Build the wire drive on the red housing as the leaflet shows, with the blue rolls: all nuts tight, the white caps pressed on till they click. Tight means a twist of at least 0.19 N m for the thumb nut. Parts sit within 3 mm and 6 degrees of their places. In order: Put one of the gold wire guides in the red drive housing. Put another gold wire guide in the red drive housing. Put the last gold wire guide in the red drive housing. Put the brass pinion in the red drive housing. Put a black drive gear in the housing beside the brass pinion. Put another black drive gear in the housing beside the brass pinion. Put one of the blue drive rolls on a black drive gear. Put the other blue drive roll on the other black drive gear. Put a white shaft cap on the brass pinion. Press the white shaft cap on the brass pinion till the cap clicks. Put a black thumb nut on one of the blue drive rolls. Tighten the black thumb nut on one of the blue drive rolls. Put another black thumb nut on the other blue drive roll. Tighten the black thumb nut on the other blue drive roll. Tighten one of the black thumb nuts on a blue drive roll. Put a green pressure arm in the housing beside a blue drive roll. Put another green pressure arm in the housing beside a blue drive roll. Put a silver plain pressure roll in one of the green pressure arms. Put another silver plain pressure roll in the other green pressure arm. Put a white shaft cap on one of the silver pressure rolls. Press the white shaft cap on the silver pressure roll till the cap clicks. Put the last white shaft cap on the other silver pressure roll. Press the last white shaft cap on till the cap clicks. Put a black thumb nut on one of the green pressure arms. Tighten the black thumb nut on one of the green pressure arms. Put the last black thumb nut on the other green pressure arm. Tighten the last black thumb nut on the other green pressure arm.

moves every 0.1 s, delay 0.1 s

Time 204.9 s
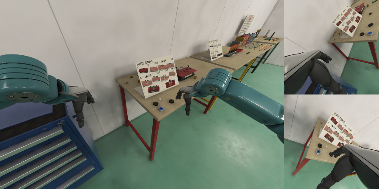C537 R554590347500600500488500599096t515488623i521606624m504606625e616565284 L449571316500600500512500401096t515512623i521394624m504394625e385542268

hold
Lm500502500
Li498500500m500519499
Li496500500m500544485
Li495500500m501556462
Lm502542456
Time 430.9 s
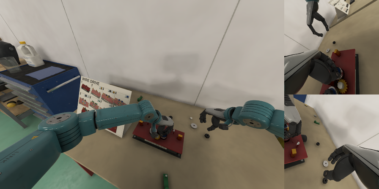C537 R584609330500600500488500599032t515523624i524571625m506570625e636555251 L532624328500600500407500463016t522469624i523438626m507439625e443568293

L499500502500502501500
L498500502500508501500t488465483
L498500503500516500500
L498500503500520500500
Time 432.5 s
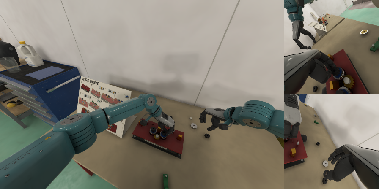C537 R584609330500600500488500599032t515523624i524571625m506570625e635555251 L533624328500600499402501519000t502447614i523440625m507443624e454568292

hold
Lt515487495m499515492
L493501502500501501500t514486493i494521491m501517491
L493501501t514485493i494521491m502518491
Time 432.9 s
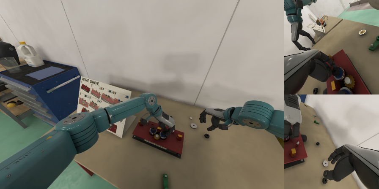C537 R584610330500600500488500599032t515523624i524571625m506570625e635556251 L533624329500600500402501521000t504447616i525442626m503443625e455567292

L493501502500500501500i496522491
L493501503t512488495i501520492m503516491
L493501501t508504502i501508496m501505496
L494501499t504522507i500493499m500493499
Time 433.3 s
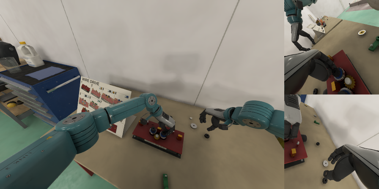C537 R584610330500600500488500599032t515523624i524571625m506570625e635556251 L533624329501600500402501521000t506446616i525442626m508442625e455567292

L494501497t503528508i499488500m499489500
L495501496t504533509i499489500
Lt507535508m500495501
Lt512533506i500499500
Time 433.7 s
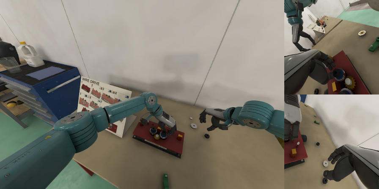C537 R584609330500600500488500599032t515523624i524571625m506570625e636556251 L534623328501600501402501521014t504460620i524431625m507432625e455567293

Lt516528504
Lt511508501
Lt502492500
Lt497487500
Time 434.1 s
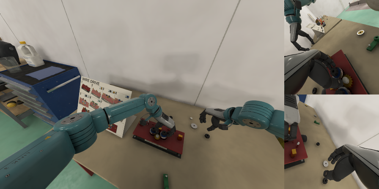C537 R584609330500600500488500599032t515523624i524571625m506570625e636556251 L533624328500600500402500521042t519488625i524431626m507431626e455567292

Lt496489500
R499500500t500499500i500501500m500501500 Lt498496500i500499500m500498500
R491500500500498500500
R479500501500495500500 L500498500
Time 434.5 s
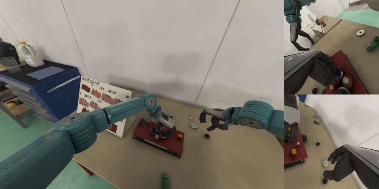C537 R584609330500600500488500599033t515523624i524571625m506571625e636556251 L533624328500600500402500521031t516477625i524431626m507431626e455567292

R466500503500489500500 L500491500i500499500
R457499504500484500500 L497483500500499500500
R455499503500482500500 L486480499500496500500
R457500503500481500500 L473481497500492500500
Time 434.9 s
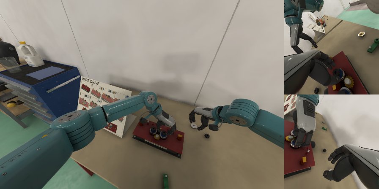C537 R569609331500600500471500596034t515522624i524572625m506571625e630569257 L532620327500600500402500520033t516477625i524430626m507430626e453566293

R459500503500481500500 L459484495500487500500e443492503
R461500503500481500500 L450488493500484500500e435492498
R462501502500480500500 L447491492499482500500e435493491
R462501502500480501500 L449494492499481500500e441494486
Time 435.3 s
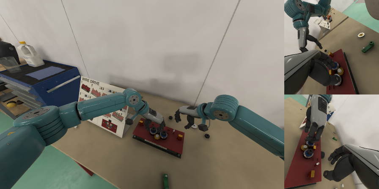C537 R552609332500600500446500584034t515522624i524572625m506571625e622579267 L514613325499600501400499500033t516477625i524430626m507430626e431562294

R462501503501481501500 L453495493499481500500e448494483
R461502503500481500500 L455497493499481500500e453494481
R459504503500481500500 L457497493500480500500
R457506503500481500500 L458497494500480500500
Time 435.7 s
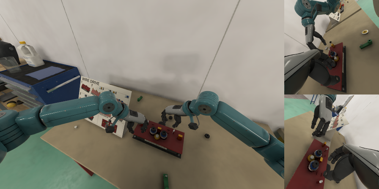C537 R536610333500600500424501565034t515522624i524572625m506571625e612584276 L494611322500600500404500473033t516477625i524430626m507430626e409560287

R457510502500483501500 L460497494499481500500
R462513502500486501500 L461498494499481500500
R476516502501492500500 L461499494500481500500
R490516501501497500500 L461499495500480501500
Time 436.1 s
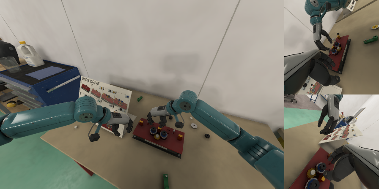C537 R520614333500600499411500546034t515522624i524572625m506571625e599588285 L478610319500600500415500447033t516477625i524430626m507430626e394559276

R498511500 L462498495500480501500
L463498495500481500500
L462499494500481500500
L461500494499481500500
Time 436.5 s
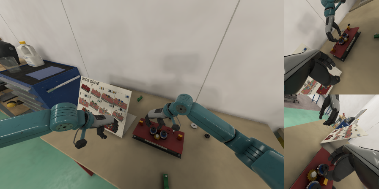C537 R518618334500600500411500545034t515522624i524572625m506571625e597589285 L462609317500600501434501425033t516477625i524430626m507430626e383558264

L460499494500480501500e482491471
L460499495500480501500
L459499494500481500500
L458500494500481500500
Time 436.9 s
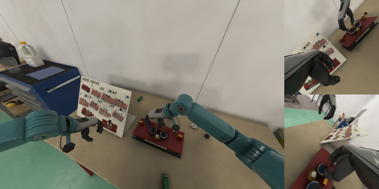C537 R518618334500600500411500545034t515522624i524572625m506571625e597590285 L445610314500600500458500409033t516477625i524430626m507430626e375555252

R500500500 L456499494500481500500
L454499494500480500500
L451499493500480501500
L448499493499481501500
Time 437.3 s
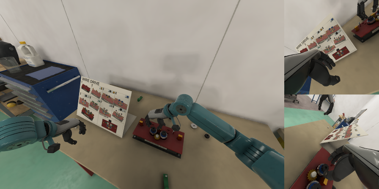C537 R518618334500600500411500545034t515522624i524572625m506571625e597590284 L426609311500600501485501401033t516477625i524430626m507430626e370552238

L448499493499483500500
L451499493500485500500
L462499494500490500500
L474500496500494501500
